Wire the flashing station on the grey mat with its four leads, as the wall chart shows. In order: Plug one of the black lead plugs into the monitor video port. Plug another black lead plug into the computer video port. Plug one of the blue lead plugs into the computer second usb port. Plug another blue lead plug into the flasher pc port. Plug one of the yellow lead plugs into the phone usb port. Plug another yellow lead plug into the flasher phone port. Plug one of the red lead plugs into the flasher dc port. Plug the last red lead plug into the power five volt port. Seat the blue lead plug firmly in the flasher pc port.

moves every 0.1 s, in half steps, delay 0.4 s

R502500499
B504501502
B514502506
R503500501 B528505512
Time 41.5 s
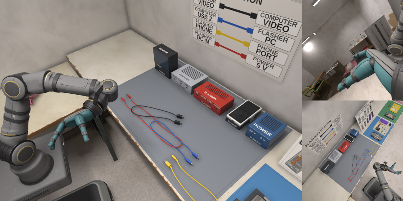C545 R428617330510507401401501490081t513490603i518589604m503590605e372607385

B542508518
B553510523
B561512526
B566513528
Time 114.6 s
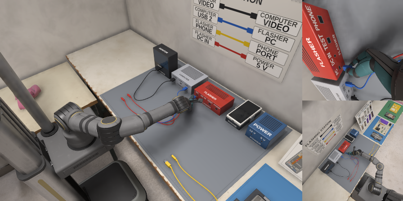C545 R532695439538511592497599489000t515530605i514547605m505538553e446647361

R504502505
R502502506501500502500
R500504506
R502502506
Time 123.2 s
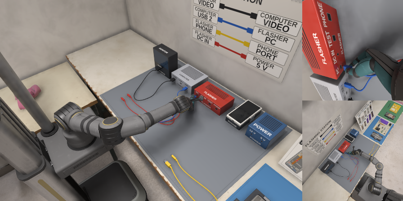C545 R532695440532512594505599485000t516530605i514546606m505538553e447649361

R501500504
R501502504
hold
R501502504
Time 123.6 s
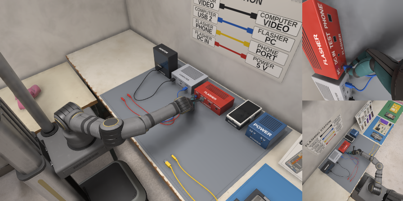C545 R533695440532510594505599488000t516530605i514546606m505538553e447651361

R501502504
hold
R503500503503500501500
R505498502t500511496i502489495
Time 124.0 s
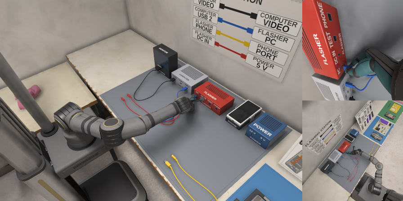C545 R533695440532509594505599489000t516530605i514546606m505538553e447651361

R506498504t500513496i502487495
Rt501515495i503485494
Rt501517494i503483493
Rt502518493i503481491
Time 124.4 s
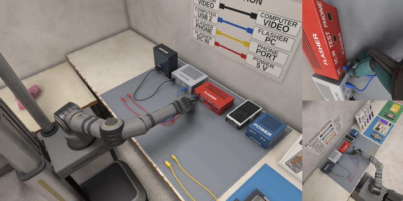C545 R533695441532509594505599489000t515530605i514546606m505538553e447651362

R503498503i501479490
hold
Ri504481491
hold
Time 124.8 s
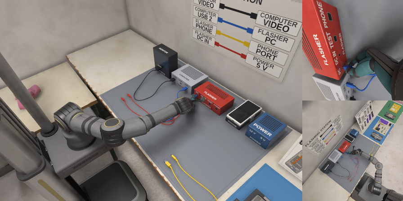C545 R534695441532508594504599490000t515530605i516547606m505538553e448652362

hold
Rt504526488i506473485
Rt504529485i507470482
R504498505t504530484i507470481
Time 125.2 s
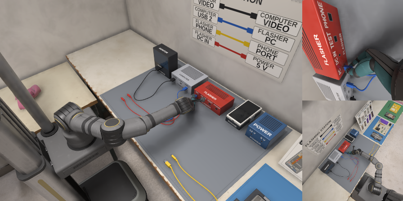C545 R534695441532508594504599490000t515530605i514546606m505538553e448652362

R507498508
R510498509
R511498513
R514498514
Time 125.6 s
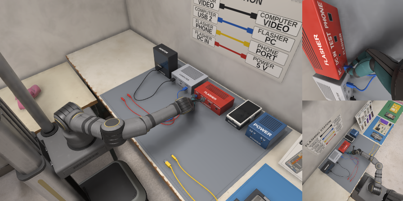C545 R534695441532508594504599490000t515531604i514546605m505538553e448652362

R514496514
R514496516
R514496516
R512498515
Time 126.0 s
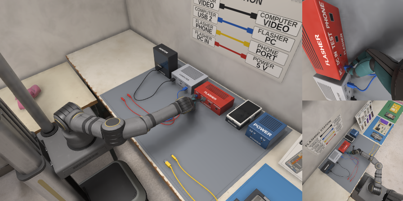C545 R535695441532508594504599490000t515531604i514546605m505538553e448652363

hold
Rt505528486
hold
hold
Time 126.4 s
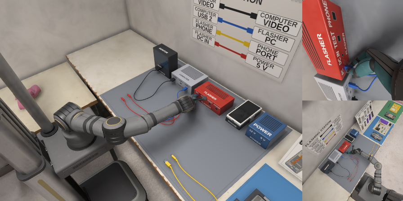C545 R536694442531509595504599490000t514532604i513547606m505538553e449653364

R503498503
R496498495
R494498496
hold
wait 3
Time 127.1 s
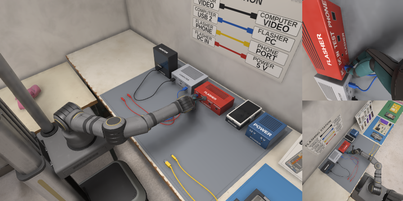C545 R535694442532509594504599490000t514532604i513547606m505538553e449652364

Rt502522490i505475487
Rt501508498i502491497
Rt500499500i500501500
Rt500499500i500501500
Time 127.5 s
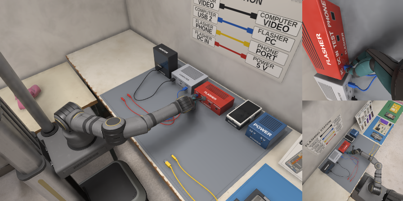C545 R535694442532508594504599490000t516532604i514546605m505538553e448652363

Rt500498499i499501499
R499500498i499501499
Rt499495500i499505499m500500501
Rt498491500i499511499m500501503
Ri500509500m500499506
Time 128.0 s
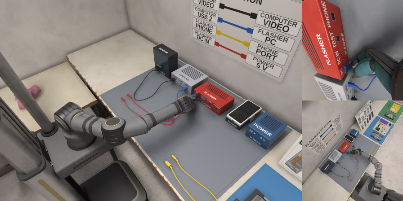C545 R535694441532508594504599490001t516530605i514549606m505538553e448652363

Rt498495500i500505500m500497505
Rm500499505
Rm500500504
R499498496
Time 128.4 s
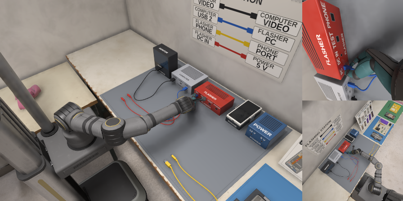C545 R535694441532508594504599490011t515523604i513556605m505538555e448652363

R489492476
R478480450
R461458421
R448436402
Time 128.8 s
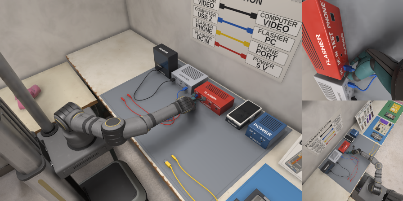C545 R535694441532508594504599490015t513520604i513559605m505536561e448652363

R441410400e426462423
R441396411e425458433
R453396434e441462455
R467410456
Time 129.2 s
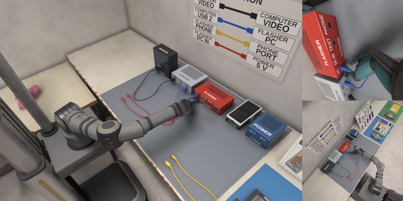C545 R532692436532508594504599490015t513520604i513559605m505536562e445651358

R484440478
R493466492
hold
hold
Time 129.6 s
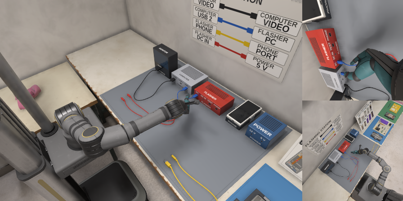C545 R524678422532508594505599490015t513520604i513559605m505536562e434644348

hold
hold
hold
B500493500
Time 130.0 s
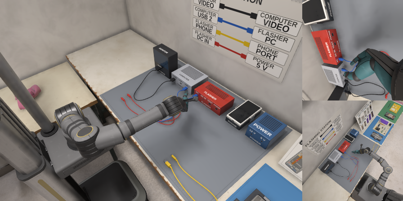C545 R522671419532508594504599490015t513520604i513559605m505536562e431642346

B499482500
B499468500
B498456500
B498445501
B497437501
B497432501
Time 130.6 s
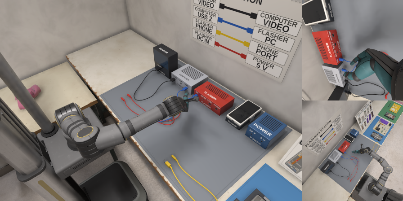C545 R523670417532508594505599490015t513520604i513559605m505536562e433642344

B497430500
B497432500
B497436500
B498443501
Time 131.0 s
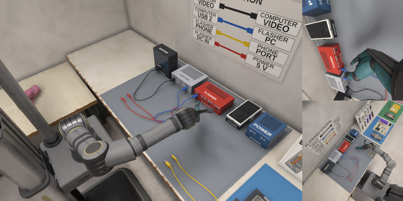C545 R534671400532508594505599490015t513520604i513559605m505536562e444642327

B498452501
B499464500
B499478500
hold
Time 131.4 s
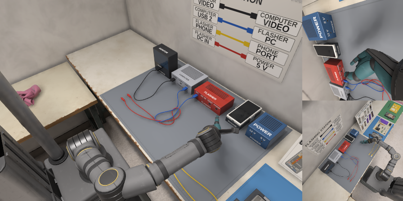C545 R549671377532508595504599490015t513520604i513559605m505536562e458642305

hold
hold
hold
hold
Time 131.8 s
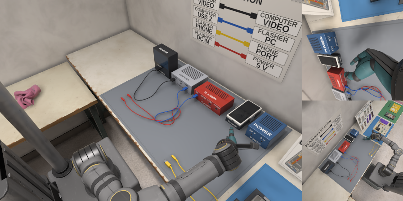C545 R557671364532508595504599490015t513520604i513559605m505536562e467642292

R502500499499500498500
R509506495493502492500
R520516484485506482500
R535524473473510467500
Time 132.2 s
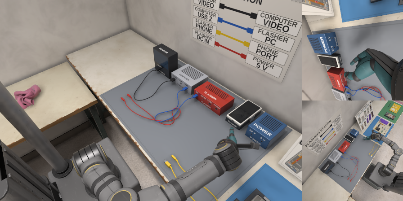C545 R557671364531508595504599490015t513520604i513559605m505536562e467642291

R547530458462512452500
R554532444451508435500e480458505
R555526434442502421500e475448507
R545516431434494409500
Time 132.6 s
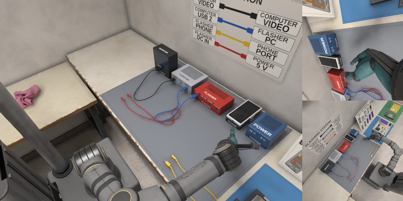C545 R558671364532509594507599488015t513520604i513559605m505536562e467641292

R528506435428480400500
R503498448427466397500
R468498465428448400500
R433502484431432408500e456430526
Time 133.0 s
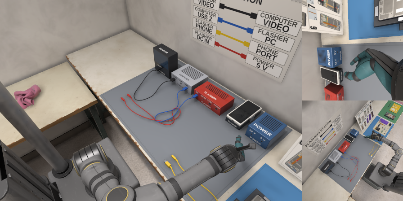C545 R565676356541519589533588466015t513520604i513559605m505536562e464637292

R393512498437420418500e454436527
R358524508446410432500e456438533
R328536513456406448500e456444533
R310540509466406465500e460448536
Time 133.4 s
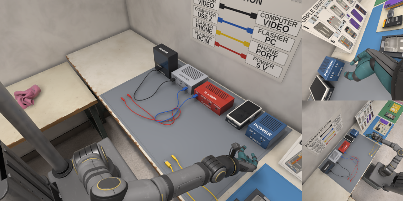C545 R568678347542530585574542448015t513520604i513559605m505536562e459627294

R303538502477410478500e463454534
R309530496485418488500e470460534
R328520494492430496500e475468530
R357512492496444501500e479476524
